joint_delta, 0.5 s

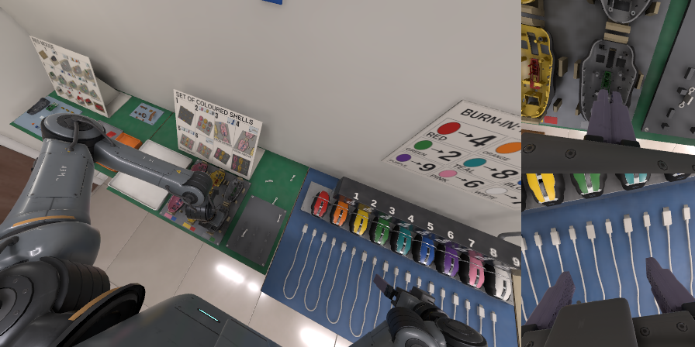R joints -16 -8 28 139 39 -106 -65, 296 -403 147, 34 0 -94, 0 -100 0, 94. L joints 77 55 -121 132 -62 -33 -20, 245 243 58, 0 0 -100, -1 -100 0, 4. Torso joints 504. Base. Head 25 66. Camera 214 25 794, 37 17 -91, 42 -91 0

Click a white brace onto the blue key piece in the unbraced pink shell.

R500499500499501501498500 L517391587374446609908520 B500500500 E499500
